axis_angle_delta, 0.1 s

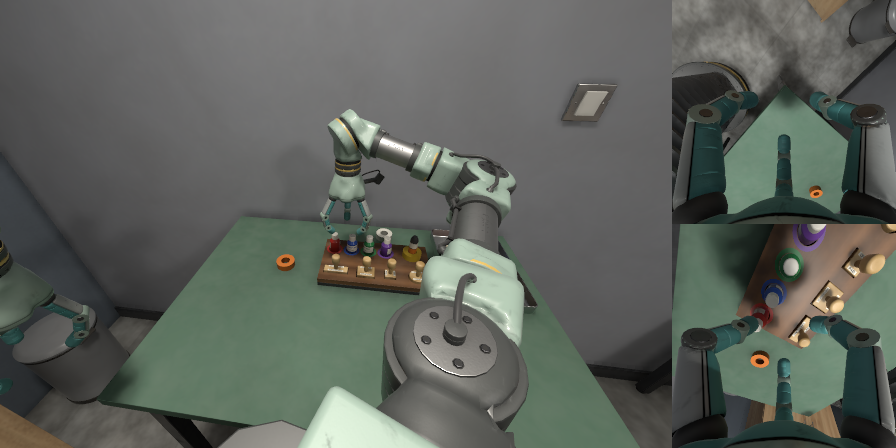R 325 -585 140, 0 0 -100, -42 91 0, 66, tips 0 -41 146, 35 21 146, -35 20 146. L 532 -41 183, 16 13 -98, 98 6 17, 67, tips 0 41 146, 36 -21 147, -36 -21 146. Base. Head -60 34. Camera 68 -80 534, 41 -71 -57, -87 -50 0

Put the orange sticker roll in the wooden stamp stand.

right position: 4.3 2.7 -0.2; rotation: 0.58 -0.54 -0.61 0.7; gripper: 6.6; thumb: 0.0 0.0 0.0; index: 0.0 0.0 0.0; middle: 0.0 0.0 0.0
left position: 0.0 0.0 0.0; gripper: 6.7; thumb: 0.0 0.1 0.0; index: 0.0 0.0 0.0; middle: 0.0 0.0 0.0
base: 0.0 0.0 0.0
